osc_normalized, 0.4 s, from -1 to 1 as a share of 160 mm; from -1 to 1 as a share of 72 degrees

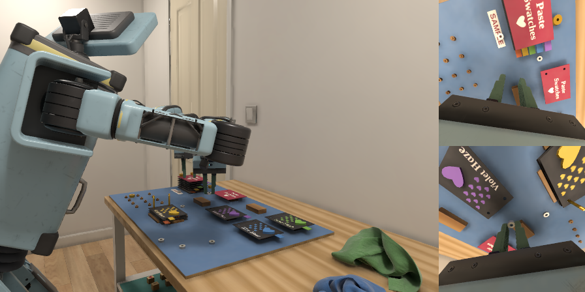R 509 -23 82, 11 20 -97, -88 47 0, 15. L 518 152 106, 8 9 -99, 88 -48 2, 28. Base. Camera -22 -947 358, 52 85 -11, 85 -52 1

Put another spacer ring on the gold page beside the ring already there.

[-0.446, 0.256, 0.059, 0.000, 0.001, 0.212, 1.00, 0.415, 0.398, -0.036, 0.025, -0.018, -0.133, 0.49, 0.000, 0.000, 0.000]
